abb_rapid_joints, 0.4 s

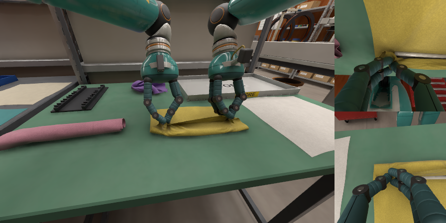R joints 93 48 -98 72 122 -92 -52, 435 -211 36, -51 0 -86, 1 100 -1, 0, tips 0 -5 146, 12 4 147, -12 6 148. L joints 94 9 -82 39 -64 100 -43, 436 -40 38, -52 0 -86, -2 -100 1, 0, tips 0 9 145, 12 -3 146, -12 -2 146. Torso joints 483. Base. Head -9 31. Camera 197 -13 201, 84 -13 -52, -15 -99 0
T_ROB_R: MoveAbsJ [93.0,48.2,-98.0,72.5,121.6,-91.6,-52.3], vmax, fine, tool0;
T_ROB_R: g_MoveTo 0.0;
T_ROB_R: Set_thumb [0.0,-5.1,145.9];
T_ROB_R: Set_index [11.5,4.0,147.0];
T_ROB_R: Set_middle [-11.5,6.1,147.7];
T_ROB_L: MoveAbsJ [93.6,9.2,-82.5,39.0,-64.3,100.2,-43.1], vmax, fine, tool0;
T_ROB_L: g_MoveTo 0.0;
T_ROB_L: Set_thumb [0.0,8.6,145.4];
T_ROB_L: Set_index [11.5,-3.2,146.3];
T_ROB_L: Set_middle [-11.5,-2.4,146.4];
Set_torso [483.0];
Set_base [0.0,0.0,0.0];
Set_head [-8.5,31.4];

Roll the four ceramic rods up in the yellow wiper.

T_ROB_R: MoveAbsJ [91.5,44.0,-98.2,64.4,121.9,-94.1,-56.0], vmax, fine, tool0;
T_ROB_R: g_MoveTo 0.6;
T_ROB_R: Set_thumb [0.0,7.1,139.6];
T_ROB_R: Set_index [11.5,-5.5,142.2];
T_ROB_R: Set_middle [-11.5,-6.1,142.4];
T_ROB_L: MoveAbsJ [94.1,-2.3,-83.8,13.9,-65.4,106.0,-56.2], vmax, fine, tool0;
T_ROB_L: Set_thumb [0.0,-2.1,140.8];
T_ROB_L: Set_index [11.5,3.7,143.3];
T_ROB_L: Set_middle [-11.5,5.3,142.7];
Set_base [0.0,0.1,0.0];
